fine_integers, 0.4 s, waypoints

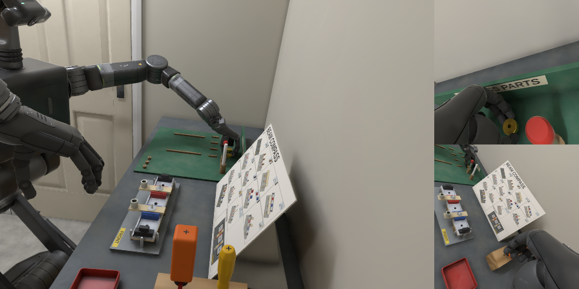R 518 -351 312, 0 0 -100, 64 77 0, 64, tips 14 7 124, 21 86 126, 4 87 126, -13 87 122, -27 89 109. L 611 443 24, 8 -9 -99, -74 -67 0, 19, tips 15 -29 124, 24 -63 125, 6 -62 125, -10 -40 64, -21 -39 58. Base. Camera 846 -651 593, -23 87 -43, 94 31 11
51835,-35051,31211,10621,29554,9,6426,1443,709,12440,2089,8615,12589,382,8656,12550,-1275,8706,12152,-2707,8897,10891,61089,44263,2422,28227,-12498,1653,1888,1495,-2867,12392,2382,-6293,12525,617,-6217,12467,-968,-4019,6414,-2116,-3930,5800,0,0,0

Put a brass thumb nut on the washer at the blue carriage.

51861,-35012,31221,10618,29548,26,6403,1469,666,12426,2090,8596,12590,382,8667,12548,-1278,8720,12148,-2748,8904,10896,61138,44231,4007,28228,-12422,1722,388,1598,-4185,12087,2267,-5655,12328,595,-5608,12260,-963,-4012,5988,-1996,-3931,5448,-1,-8,-1
